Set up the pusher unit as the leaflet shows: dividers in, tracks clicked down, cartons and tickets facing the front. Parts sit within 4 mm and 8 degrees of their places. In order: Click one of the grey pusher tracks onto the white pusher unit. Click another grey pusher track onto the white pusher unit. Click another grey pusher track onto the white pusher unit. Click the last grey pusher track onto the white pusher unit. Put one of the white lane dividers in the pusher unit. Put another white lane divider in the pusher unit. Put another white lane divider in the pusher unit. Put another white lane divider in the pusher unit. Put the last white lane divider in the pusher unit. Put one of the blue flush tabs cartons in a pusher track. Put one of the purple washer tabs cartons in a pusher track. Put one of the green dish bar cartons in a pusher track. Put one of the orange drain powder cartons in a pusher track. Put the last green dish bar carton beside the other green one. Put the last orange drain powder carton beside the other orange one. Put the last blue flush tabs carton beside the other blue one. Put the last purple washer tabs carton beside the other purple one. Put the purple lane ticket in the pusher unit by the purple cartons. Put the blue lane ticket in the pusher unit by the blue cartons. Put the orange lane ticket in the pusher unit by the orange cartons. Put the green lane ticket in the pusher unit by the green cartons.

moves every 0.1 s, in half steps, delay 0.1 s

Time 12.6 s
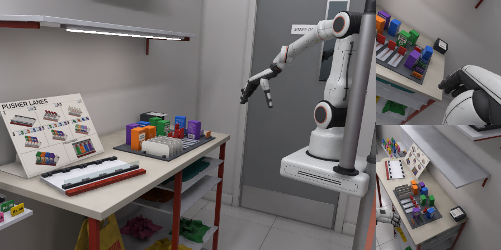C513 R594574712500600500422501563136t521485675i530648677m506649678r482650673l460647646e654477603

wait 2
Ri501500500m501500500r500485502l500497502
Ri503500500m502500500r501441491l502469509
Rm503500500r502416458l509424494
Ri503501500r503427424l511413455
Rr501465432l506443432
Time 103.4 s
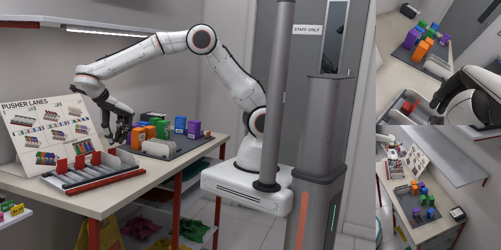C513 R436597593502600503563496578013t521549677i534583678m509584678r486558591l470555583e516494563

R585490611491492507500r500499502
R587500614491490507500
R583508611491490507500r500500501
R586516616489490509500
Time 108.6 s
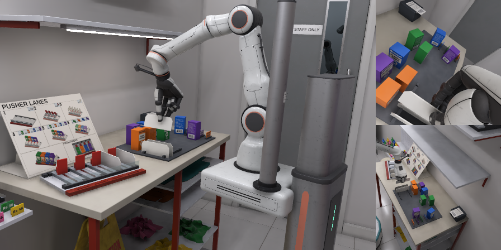C513 R471586643490598484548519586000t521557676i534576678m509576678r486559581l469559573e549480573

R417494391508506497500
R413504386508508497500
R411506386508510499500
R412508384508510499500
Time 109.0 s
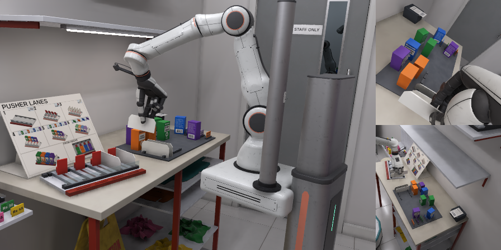C513 R453585620491599492554511583000t521557676i534576678m509576678r486560580l469560572e539483569

R414508384508510497500
R414510384508510497500
R413510386508510497500
R415506387508510497500
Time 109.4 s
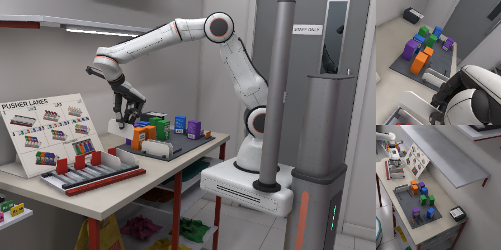C513 R436586599493600500560504580000t521557676i534576678m509576678r486560580l469560572e526488565

R419504391510510497500
R429504405510508499500
R446508429506506499500
R465526453502504500500
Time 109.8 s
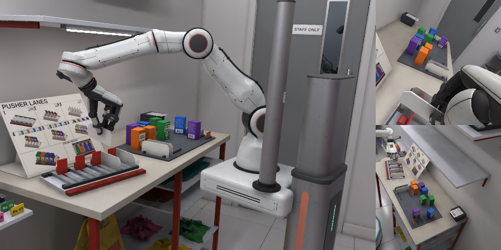C513 R419587576497599510566495575000t521557676i534576678m509576678r486560580l469560572e504505553

R479550473
R491574489
R497586496
R500574498
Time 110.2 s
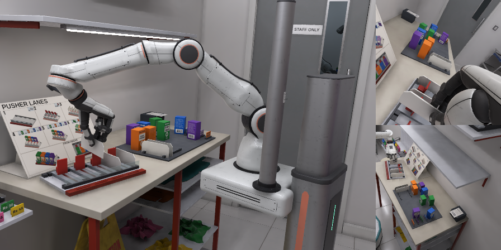C513 R416599572497599510567495574000t521557676i534576678m509576678r486560580l469560572e500511552

R502544500
R504518500t501515495r499501499
hold
hold
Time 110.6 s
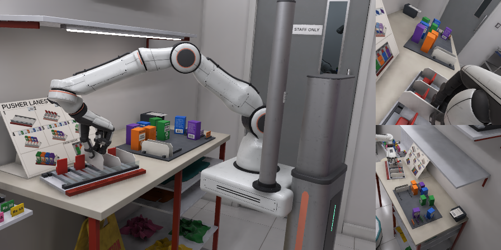C513 R416608572496599510566495575000t521557676i534576678m509576678r486560579l469560572e497514551

hold
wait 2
R504496502
hold
hold
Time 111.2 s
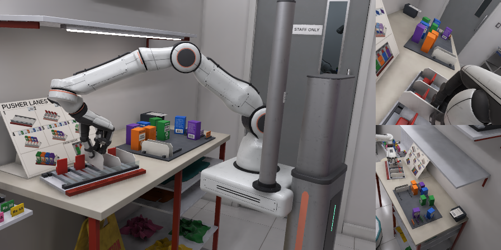C513 R416608572496599510566495575000t521557676i534576678m509576678r485561579l469560572e497514551

hold
R504510500502500498500
R504522500
R504520499502500498500
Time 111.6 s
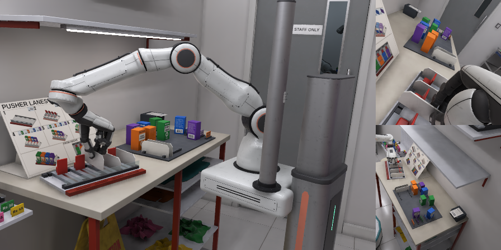C513 R416610572497599510566494575000t521557676i534576678m509576678r485561579l469560572e497514551

R504508499
R504502497500502500500
R505502495500504500500
R504506497
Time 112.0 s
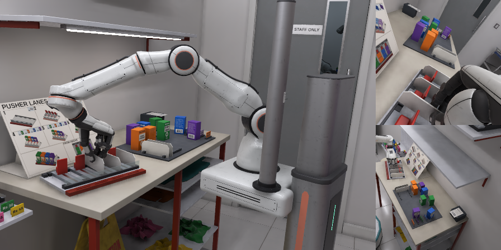C513 R416612572498599511567493574000t521557676i534576678m509576678r485561579l469560572e496516551

R506510501500498500500
R506510501
R504504499500498500500
R502500496500494500500
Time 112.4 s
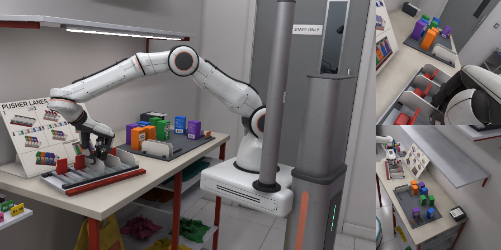C513 R417614572498599511567493574000t521557676i534576678m509576678r485561579l469560572e496516550

R502500496500490500500
R507500495498496500500
R508500497498502500500
R504500500498504498500
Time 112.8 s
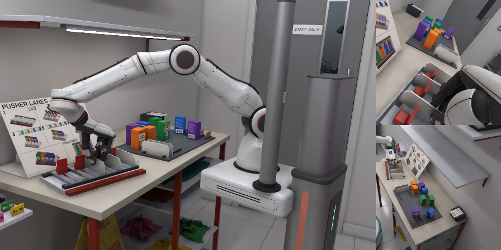C513 R417615571498599511564493576000t521557676i534576678m509576678r485561579l469560572e496515550

R502502502495504495500
R500504504493502493500
R499504506493502493500
hold
